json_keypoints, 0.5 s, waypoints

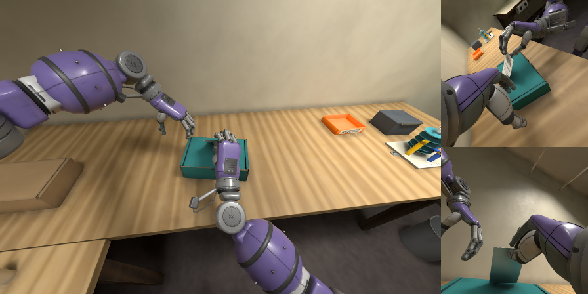R 500 9 158, 93 23 -28, 33 -27 90, 8, tips 16 35 123, 21 58 125, 5 59 125, -13 55 122. L 557 157 136, 1 11 -99, 7 99 11, 71, tips 15 -4 124, 21 -90 125, 4 -89 125, -13 -90 121. Base. Head 0 46. Camera 162 0 476, 69 0 -72, 0 -100 0
{"right": {"points": [387.7, -17.7, 191.4, 495.0, 13.3, 145.4, 504.4, 5.6, 170.8], "thumb": [15.6, 35.3, 123.4], "index": [20.6, 57.8, 124.6], "middle": [4.5, 59.2, 124.6], "ring": [-12.6, 55.0, 121.8]}, "left": {"points": [555.9, 143.8, 255.5, 560.3, 201.4, 141.0, 553.5, 111.6, 131.4], "thumb": [14.9, -3.9, 124.5], "index": [21.0, -89.5, 125.2], "middle": [4.0, -89.5, 125.1], "ring": [-12.7, -89.5, 121.5]}, "base": [0.0, 0.0, 0.000], "head": [-0.001, 0.804]}

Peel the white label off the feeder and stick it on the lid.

{"right": {"points": [401.9, -25.1, 196.1, 505.6, 17.4, 146.4, 520.8, 4.8, 193.1], "thumb": [15.3, 23.1, 124.2], "index": [21.0, 69.4, 125.0], "middle": [4.3, 69.4, 125.3], "ring": [-12.7, 69.7, 121.8]}, "left": {"points": [556.0, 143.6, 254.7, 560.2, 201.3, 140.2, 553.5, 111.5, 130.6], "thumb": [14.9, -4.8, 124.5], "index": [21.0, -89.7, 125.3], "middle": [3.9, -89.6, 125.1], "ring": [-12.7, -88.8, 121.5]}, "base": [0.1, -0.1, 0.000], "head": [0.000, 0.804]}
